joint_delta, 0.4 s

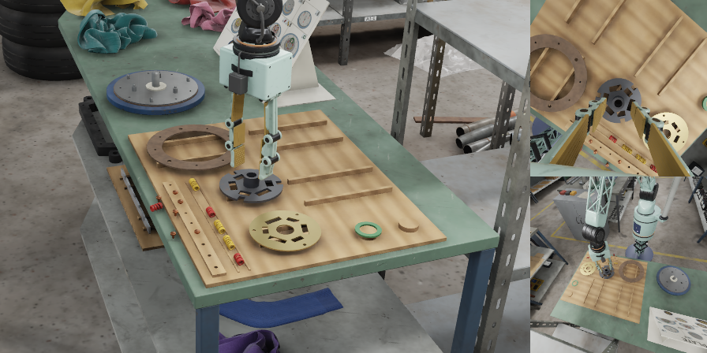R joints -24 44 99 0 37 -45, 759 324 85, 0 0 -100, 94 -35 0, 62. Torso joints 164. Base. Camera 1235 -1117 919, -26 83 -50, 95 32 4

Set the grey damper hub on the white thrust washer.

R498510501500488497483
